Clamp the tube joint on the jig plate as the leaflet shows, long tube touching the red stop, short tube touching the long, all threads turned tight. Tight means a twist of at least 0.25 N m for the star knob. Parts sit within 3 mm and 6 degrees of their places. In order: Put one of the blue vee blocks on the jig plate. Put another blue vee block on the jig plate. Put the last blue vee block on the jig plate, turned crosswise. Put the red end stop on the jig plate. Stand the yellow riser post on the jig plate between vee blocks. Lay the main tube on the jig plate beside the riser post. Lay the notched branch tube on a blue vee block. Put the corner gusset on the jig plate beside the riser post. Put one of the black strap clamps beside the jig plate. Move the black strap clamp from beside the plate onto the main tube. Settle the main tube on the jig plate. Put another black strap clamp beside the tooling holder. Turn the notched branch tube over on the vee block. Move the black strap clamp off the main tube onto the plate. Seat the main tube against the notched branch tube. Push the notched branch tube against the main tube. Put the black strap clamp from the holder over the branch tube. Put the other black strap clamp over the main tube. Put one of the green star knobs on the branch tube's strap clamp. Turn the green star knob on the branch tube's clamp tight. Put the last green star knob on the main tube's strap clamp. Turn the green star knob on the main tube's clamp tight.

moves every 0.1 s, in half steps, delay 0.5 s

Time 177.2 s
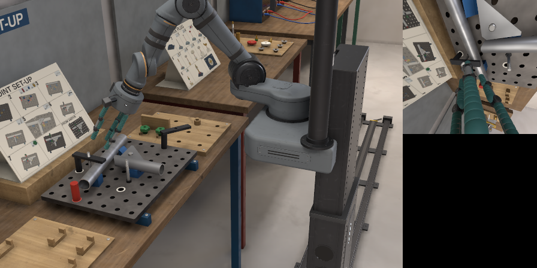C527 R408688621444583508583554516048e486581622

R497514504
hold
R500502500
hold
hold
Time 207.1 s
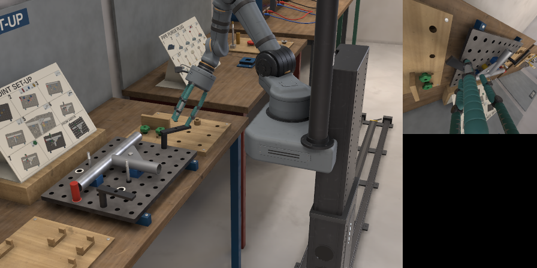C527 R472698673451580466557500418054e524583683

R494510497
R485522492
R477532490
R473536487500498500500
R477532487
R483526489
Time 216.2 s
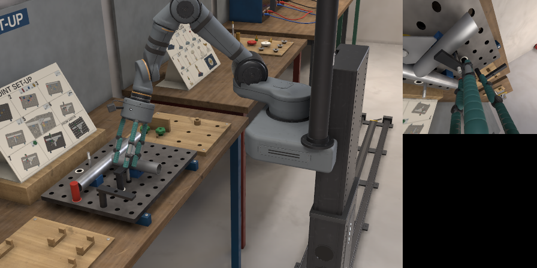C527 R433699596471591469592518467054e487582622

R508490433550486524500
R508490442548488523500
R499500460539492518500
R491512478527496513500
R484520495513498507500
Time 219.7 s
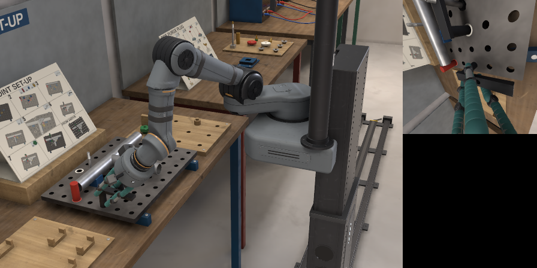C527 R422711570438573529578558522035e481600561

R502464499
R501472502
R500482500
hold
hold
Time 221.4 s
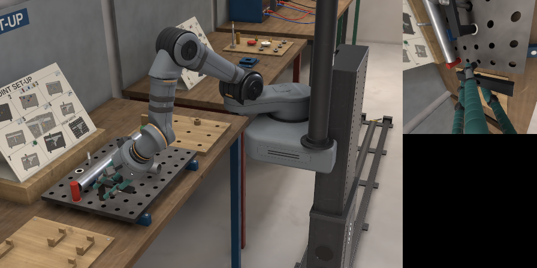C527 R422704570438573529578558522035e483595563

R471426553499500498500
R466432565
R458452576499500498500
R453472583497500499500
R450486587
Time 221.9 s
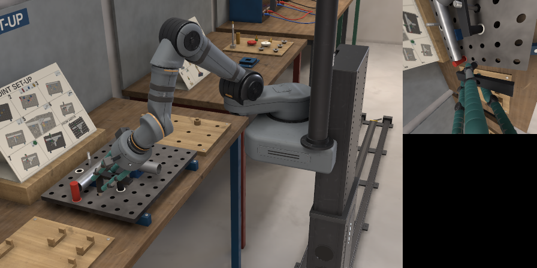C527 R420694573438573528579558522035e486587570

R451490588498500501500
R453494587497500499500
R454498585
R453512583497500499500
R455526579
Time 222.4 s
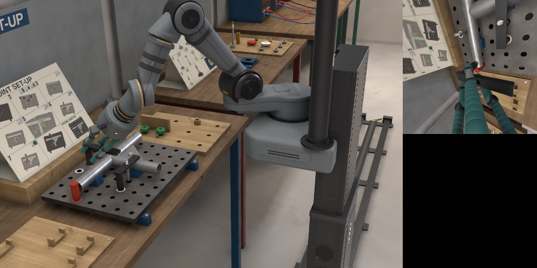C527 R408683594439575527580557521035e485581589

R463546568499500498500
R471560553
R481560532498500501500
R490552516
R497538504
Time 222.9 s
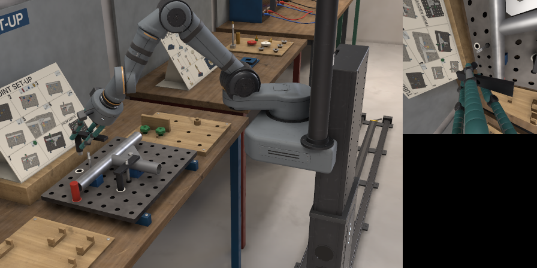C527 R395686616441576525580556519035e477585605

R503524496
R502510495
hold
R503498501
hold
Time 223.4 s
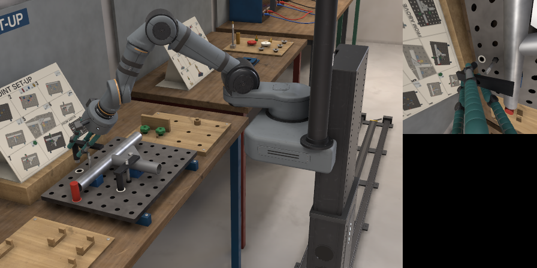C527 R390701626441577525581556519035e468596612

R502498499
hold
hold
hold
R504504498
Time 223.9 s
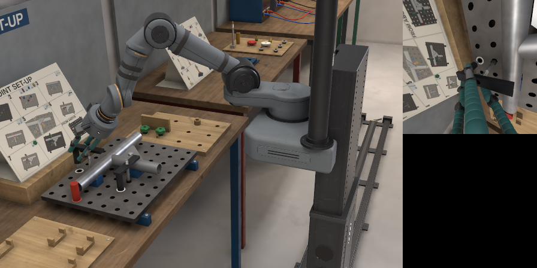C527 R390702625441577525581556519034e468597612

R504510498500498500500
R504512498
R502512499
R502512499
R502512499
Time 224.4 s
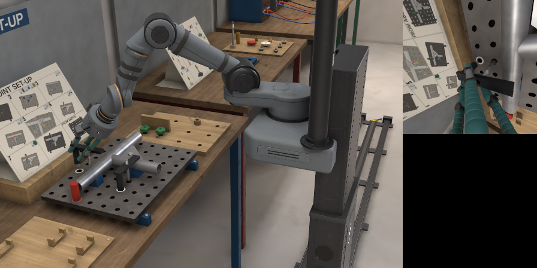C527 R390703625441577524581556519034e467597612

R502512499
R502508499
R501504497
hold
hold
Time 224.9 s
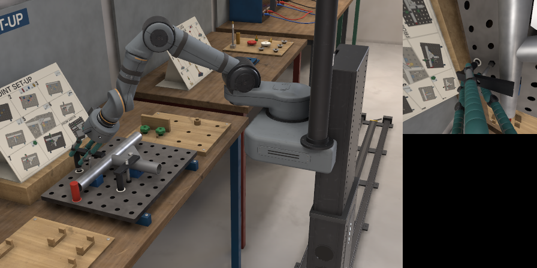C527 R390707625441577524580556520034e466600612

R500502500500500500500
R500506500
R500508500
R500508500500500500518
R500504500
hold
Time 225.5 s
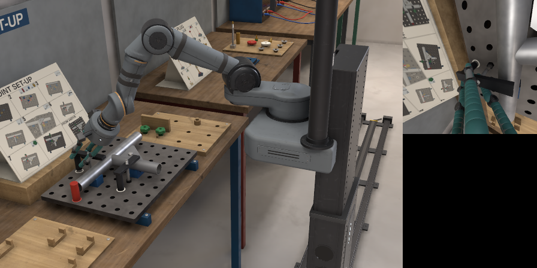C527 R390709625441577524581556520034e465602612

hold
hold
hold
hold
hold
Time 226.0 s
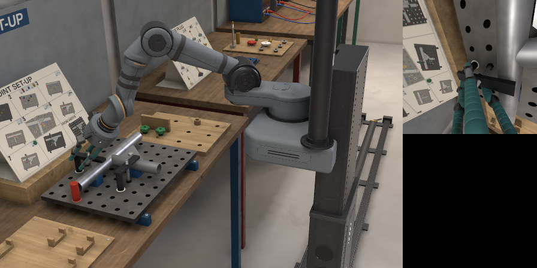C527 R390710625441577525581556520046e465603612

R509490495
R516476492
R520454487498496501500
R512440485498490501500
R475436495496478502500
R438442507496466502500
R428456535499454498500
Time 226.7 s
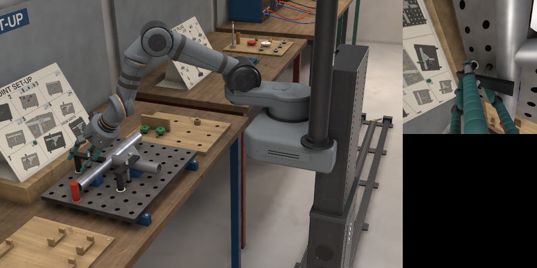C527 R391709624441577524581556520053e466601612

R440470554505448493500
R464482579511448490500
R483492590514448488500
R504498604517456485500
R520502609517462485500
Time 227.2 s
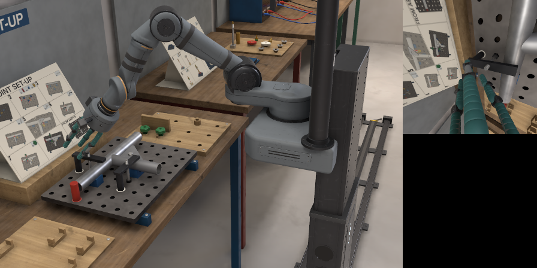C527 R385694623436576511575557534053e471593621

R532504605515470485500
R539506601515474485500
R543506597515478485500
R547508595514480484500
R550508593513484482500
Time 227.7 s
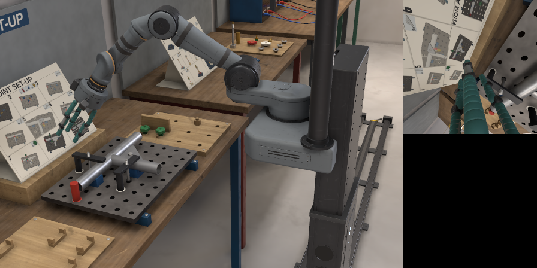C527 R380691645446584494557542570053e470599642

R555508593511486483500
R560508590511488483500
R565508586510490481500
R568510580508492480500
R574516574505492479500
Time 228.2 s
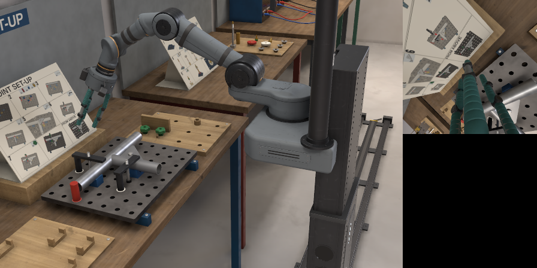C527 R391693672460591495544525586053e472605656

R580522569504494478500
R584524562503494476500
R586524557501496477500
R586526553500498478500
R570532540500498482500
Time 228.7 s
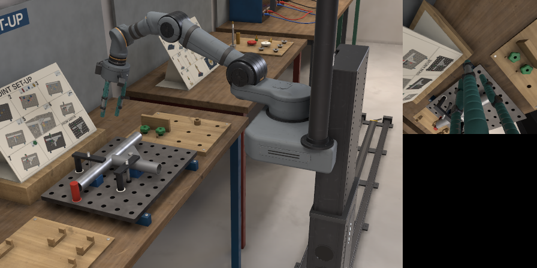C527 R408696695476597499537510592053e476610668

R547538525500498487500
R523536510
R506528503
R500514500
hold
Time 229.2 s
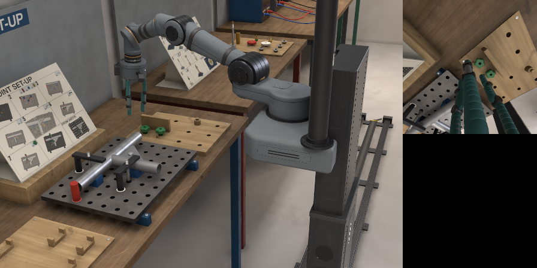C527 R430702711495600500535501594053e480616677

hold
hold
hold
R499514498
R497530499500498500503
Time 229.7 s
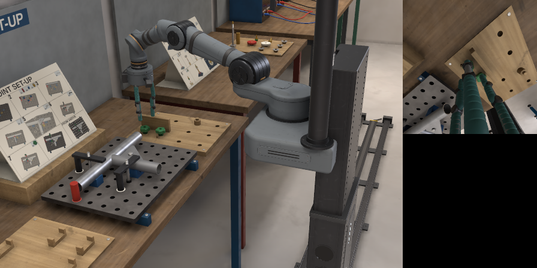C527 R435709714500600500534500594053e480620679

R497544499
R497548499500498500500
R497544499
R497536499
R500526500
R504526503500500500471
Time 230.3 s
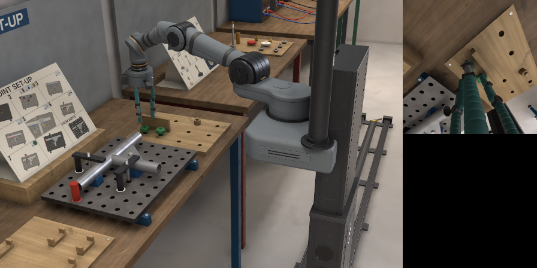C527 R434713714500600500533500594054e479623679

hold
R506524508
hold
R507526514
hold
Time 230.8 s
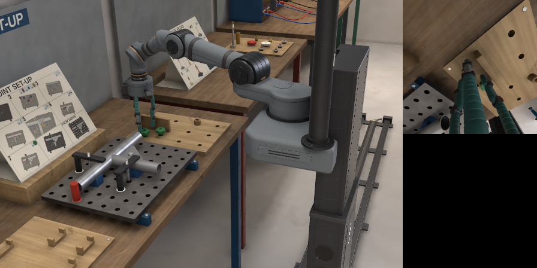C527 R433720712499600499532501595056e478628679

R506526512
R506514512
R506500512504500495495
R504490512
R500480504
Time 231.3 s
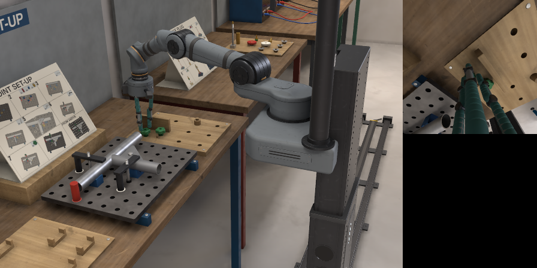C527 R433720712498600498533503594031e479628680

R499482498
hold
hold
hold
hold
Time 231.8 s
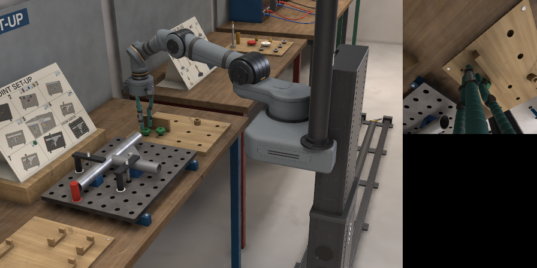C527 R434719714499600499533501594026e479626680

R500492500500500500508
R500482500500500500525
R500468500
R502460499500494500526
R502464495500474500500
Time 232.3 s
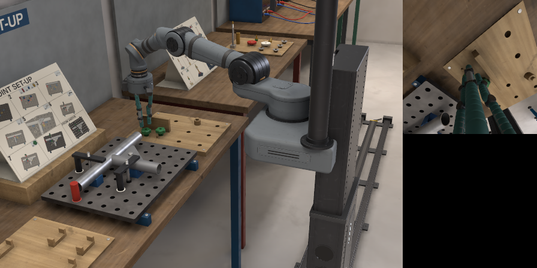C527 R434717713500600500533501595026e479625679

R504478491500452500500
R505486488500442500500
R505486488499440498500
R504486491499440498500
R504486491500440500500
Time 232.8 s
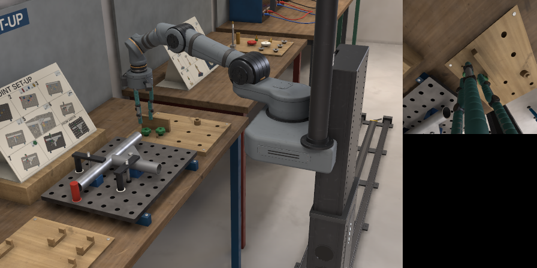C527 R434710713499600500529500596051e480620679

R505486488500440500500
R505486488500440500500
R504488491500442500500
R505490493499448498500
R503504494499460498500
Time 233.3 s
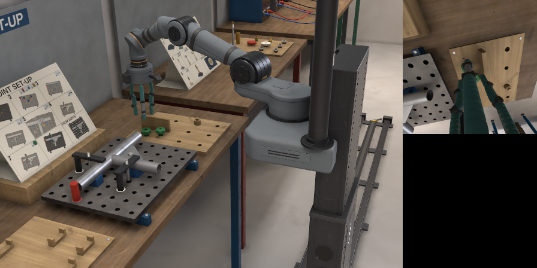C527 R435706711500600500476500597056e481614678

R502518495500476500500
R501528497500488500500
R500526500
R500516500
hold
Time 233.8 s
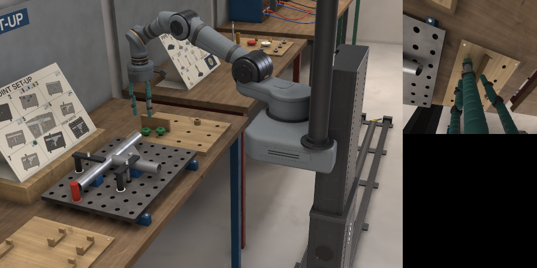C527 R436703708500600500430500572056e483610677

hold
hold
hold
hold
hold
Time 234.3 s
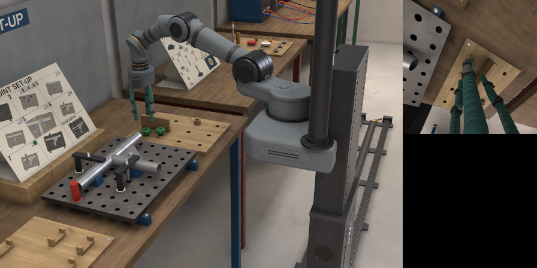C527 R437708708500600500425500566056e482612677

hold
R501502502
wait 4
R500514500500500500497
R498530501
R498542501
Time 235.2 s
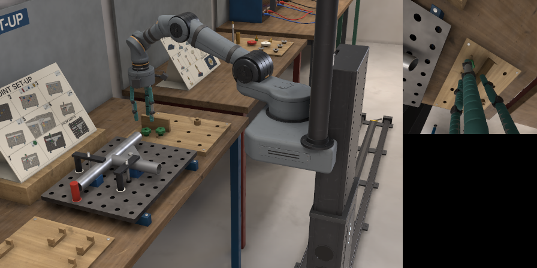C527 R437708708500600500425500566056e482612677

R496548502
R498544501
R498538501
R499526498
R499518498
R500510500
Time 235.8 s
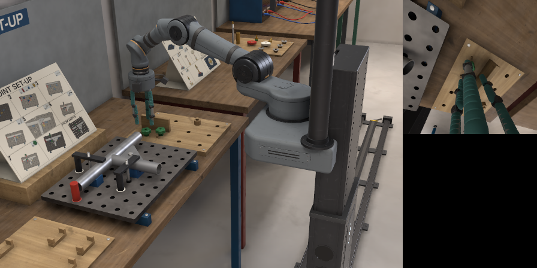C527 R437715708500600500425500566053e481618678

hold
hold
R500500500498500501475
hold
R500500500500500500500
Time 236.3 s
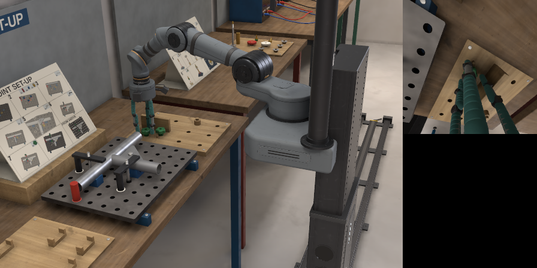C527 R436723708500600500425500566053e480622679

hold
hold
hold
hold
hold
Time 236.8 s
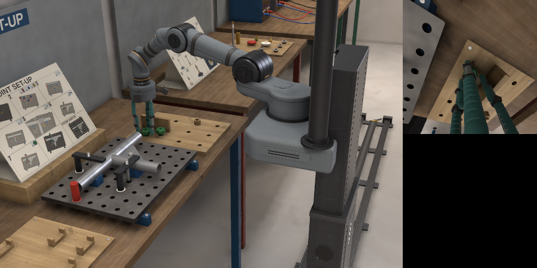C527 R436723708500600499425500566043e480622679

R500496500
R500486500
R500474500
R500470500
R502474499
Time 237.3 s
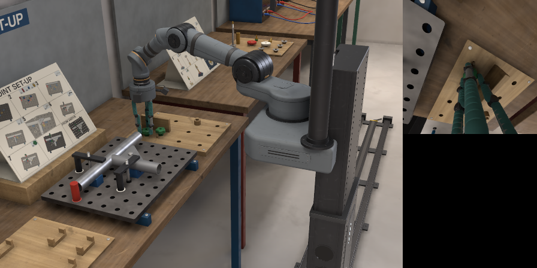C527 R436723708500600499425500566037e480622679

hold
R500496500
hold
hold
R500484500
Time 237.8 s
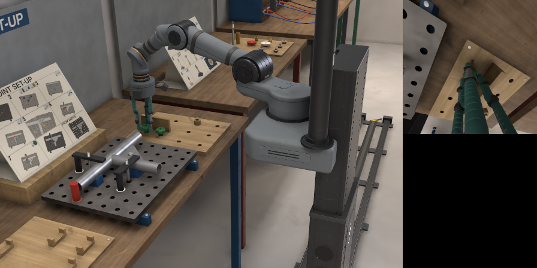C527 R436718708499600499425500566037e481618678

R501466493500496500500
R500450466500488500500
R498444436500478500500
R496442414499470498500
R497448407499468498500
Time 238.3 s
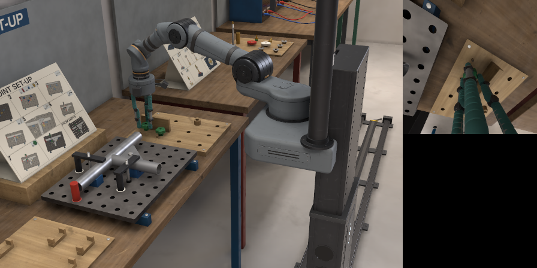C527 R436717708500600499425500566037e481617678

R497458403499466498500
R497464398499464498500
R496470396499464498500
R493472395499462498500
R494472397499462498500
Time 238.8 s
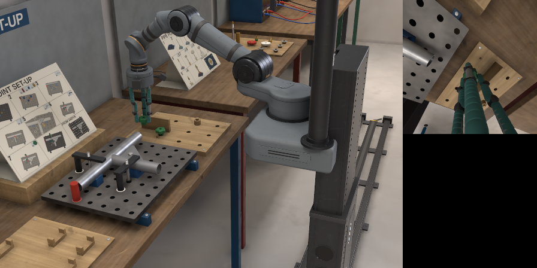C527 R436703694499600500414499551037e483600667

R496472396499464498500
R496474396499464498500
R496476396499464498500
R494476397499462498500
R494478397499462498500
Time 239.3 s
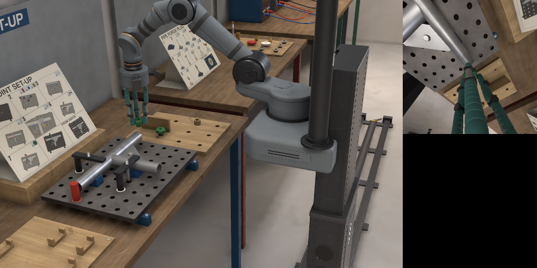C527 R435694667499600500402499520037e485589651

R494480397500464500500
R495486395500464500500
R496496396500464500500
R495510403499466498500
R495524426497474499500
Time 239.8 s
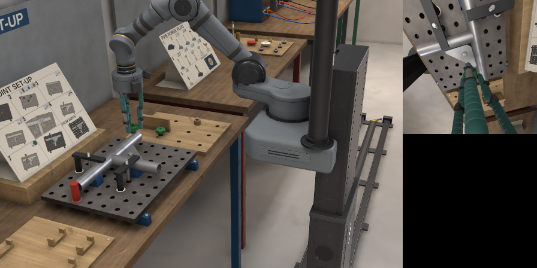C527 R434687639500600500401500486037e486584635

R496532453498482501500
R499532480
R500526496
R500514500
hold
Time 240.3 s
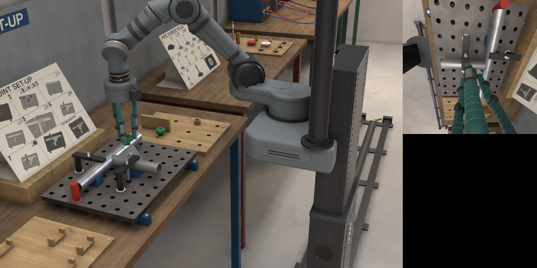C527 R433686612501600501411501455037e483584621

hold
hold
hold
R500506500
R500512500
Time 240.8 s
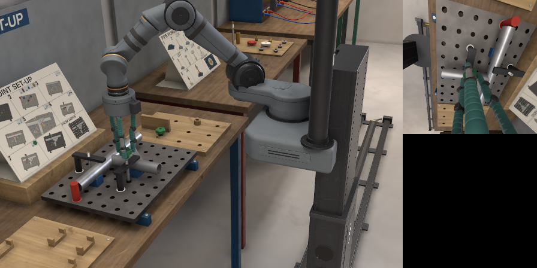C527 R433693608500600500413500450037e481586619

R500514500
R500510500
R500506500
hold
hold
R500506500
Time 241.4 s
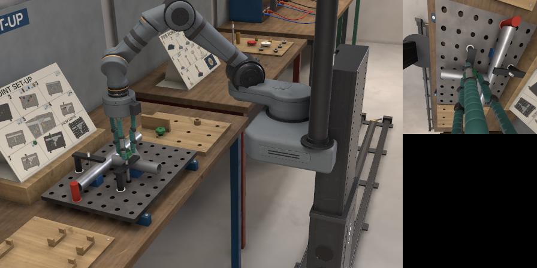C527 R433694608500600500413500450037e480587619

R500510500500506500500
R500510500498542501500
R498504501498582501500
R498500501500602500500
R498500501500606500500
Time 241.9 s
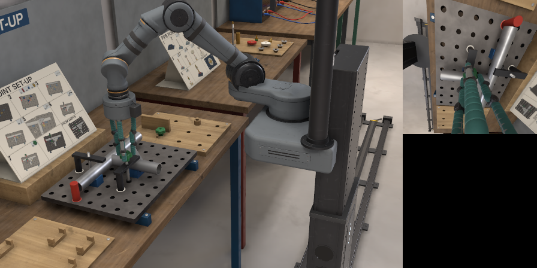C527 R433696608500600500413500450037e480588619

R498500501500606500500e501502502
R500500500500606500500
R500500500500608500500
R500500500500608500500
R500500500500606500500
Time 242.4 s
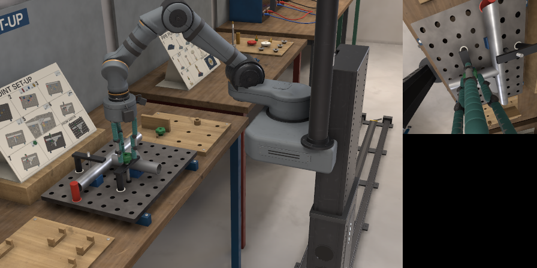C527 R433697608500600500402500518037e479587618

R500500500499606498500
R500500500500606500500
R500500500500606500500
R499500498497606499500
R499500498500606500500
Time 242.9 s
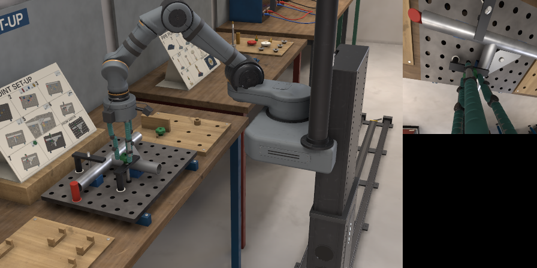C527 R433697608500600500461500592037e479587618

R499500498500606500500
R499500498498606501500
R499500498500606500500
R499500498500606500500
R499500498498606501500
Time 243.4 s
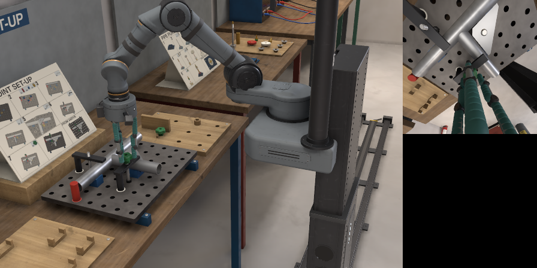C527 R433697608500600500555500583037e478586616

R497500499500608500500
R497500499500608500500
R497500499500606500500
R497500499500606500500
R497500499500606500500
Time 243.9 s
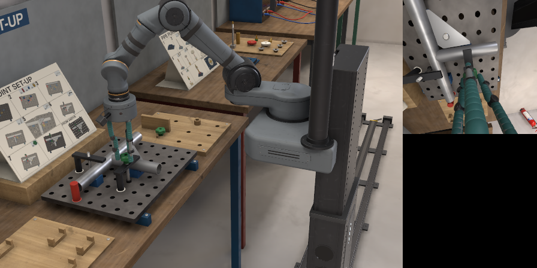C527 R433697608500600500600500500037e478585615

R497500499500606500500
R497500499500598500500
R497500499500562500500
R497500499500524500500
hold
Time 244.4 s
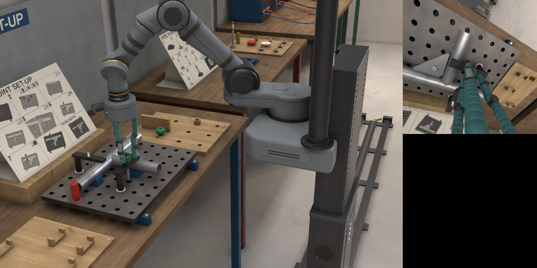C527 R433697608500600500555499416037e477585613

hold
R498500501500500500510
hold
hold
hold
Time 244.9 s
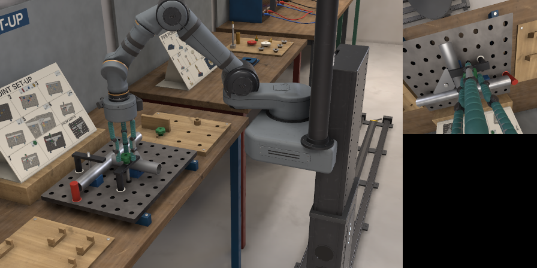C527 R433697608500600500510499400037e477584611

R500500500500492500500
R500500500500456500500
R500500500500416500500
R500500500500398500500
R500500500498394501500
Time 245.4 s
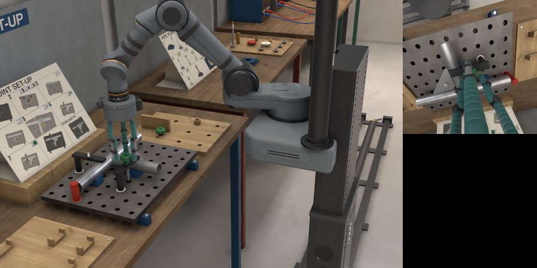C527 R433697608500600500509500400048e477584612

R500500500498394501500
R500500500500394500500
R500500500500394500500
R500500500500396500500
R500500500500396500500
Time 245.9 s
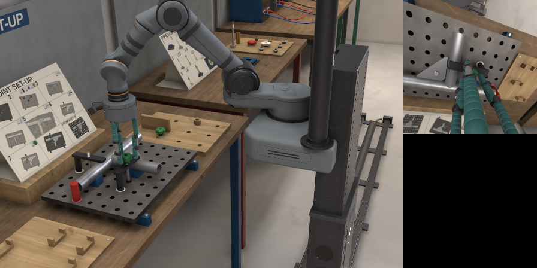C527 R433697608500600500572500431048e477585613

R500500500498394501500
R500500500498394501500
R500500500500394500500
R500500500500396500500
R500500500500396500500
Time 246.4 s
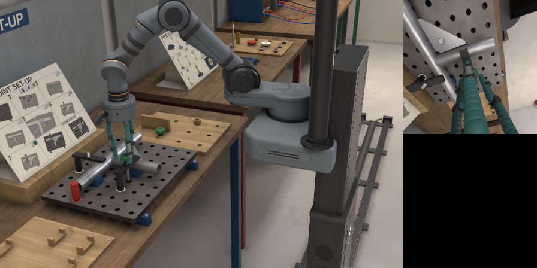C527 R433697608500600500598500522048e478585614

R501500502500394500500
R500500500500394500500
R500500500500394500500
R500500500500394500500
R500500500500396500500
